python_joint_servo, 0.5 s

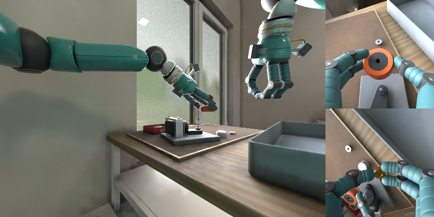R joints 117 76 -53 113 90 -99 -120, 543 -202 142, 30 1 -95, -95 -8 -30, 9, tips 0 -16 129, 12 10 131, -12 10 130. L joints 120 55 -72 98 -100 39 -82, 629 -81 125, 40 -71 -57, -90 -41 -13, 43, tips 0 31 146, 12 -25 146, -12 -33 147. Torso joints 255. Base. Head 8 0. Camera 173 13 114, 99 14 0, 14 -99 0
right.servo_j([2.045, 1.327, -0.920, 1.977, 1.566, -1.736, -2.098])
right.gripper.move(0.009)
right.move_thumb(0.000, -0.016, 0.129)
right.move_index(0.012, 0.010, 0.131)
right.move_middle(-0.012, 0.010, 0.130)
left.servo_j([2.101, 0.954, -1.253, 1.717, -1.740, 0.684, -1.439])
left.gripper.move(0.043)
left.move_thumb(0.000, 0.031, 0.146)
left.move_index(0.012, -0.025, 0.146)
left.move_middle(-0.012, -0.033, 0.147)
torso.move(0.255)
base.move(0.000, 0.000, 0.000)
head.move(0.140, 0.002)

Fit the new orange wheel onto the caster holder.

right.servo_j([2.045, 1.327, -0.920, 1.977, 1.567, -1.737, -2.099])
right.gripper.move(0.006)
right.move_thumb(0.000, -0.015, 0.129)
right.move_index(0.012, 0.009, 0.130)
right.move_middle(-0.012, 0.009, 0.130)
left.servo_j([2.082, 1.054, -1.262, 1.818, -1.735, 0.661, -1.430])
left.gripper.move(0.028)
left.move_thumb(0.000, 0.026, 0.145)
left.move_index(0.012, -0.026, 0.146)
left.move_middle(-0.012, -0.023, 0.145)
